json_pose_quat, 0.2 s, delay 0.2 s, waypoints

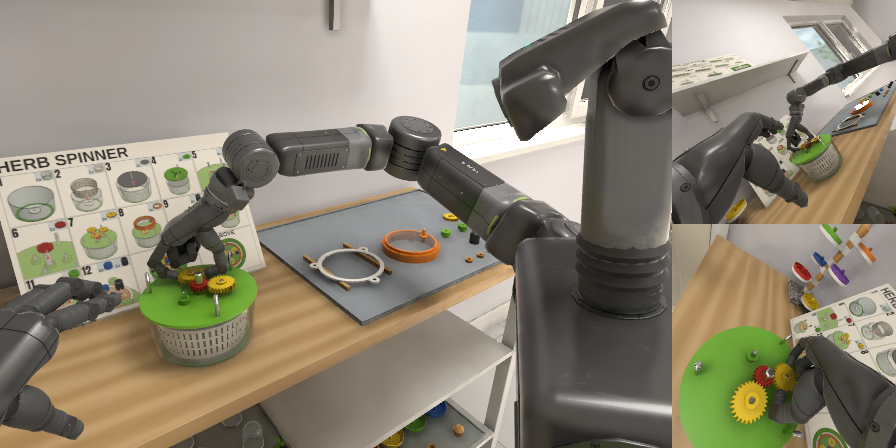R 602 -116 93, 0 0 -100, 87 49 0, 25, tips 17 20 106, 17 74 107, 6 44 63, -10 43 56, -22 42 50. L 503 158 181, 15 -75 -64, -12 63 -77, 96, tips 15 12 123, 21 -106 124, 4 -106 125, -13 -107 122, -28 -104 102. Base. Camera 182 385 467, 30 -86 -40, -94 -34 2
{"right": {"position": [0.602, -0.116, 0.093], "rotation": [0.001, -0.503, -0.864, 0.001], "gripper": 0.025, "thumb": [0.017, 0.020, 0.106], "index": [0.017, 0.074, 0.107], "middle": [0.006, 0.044, 0.063], "ring": [-0.010, 0.043, 0.056], "little": [-0.022, 0.042, 0.050]}, "left": {"position": [0.503, 0.158, 0.181], "rotation": [0.041, -0.085, 0.902, -0.420], "gripper": 0.096, "thumb": [0.015, 0.012, 0.123], "index": [0.021, -0.106, 0.124], "middle": [0.004, -0.106, 0.125], "ring": [-0.013, -0.107, 0.122], "little": [-0.028, -0.104, 0.102]}, "base": [0.000, 0.000, 0.000]}

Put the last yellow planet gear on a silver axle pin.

{"right": {"position": [0.602, -0.117, 0.126], "rotation": [0.000, -0.507, -0.862, 0.000], "gripper": 0.030, "thumb": [0.016, 0.016, 0.107], "index": [0.017, 0.077, 0.107], "middle": [0.007, 0.044, 0.072], "ring": [-0.010, 0.041, 0.062], "little": [-0.021, 0.039, 0.056]}, "left": {"rotation": [0.042, -0.084, 0.903, -0.419]}, "base": [0.000, 0.000, 0.001]}
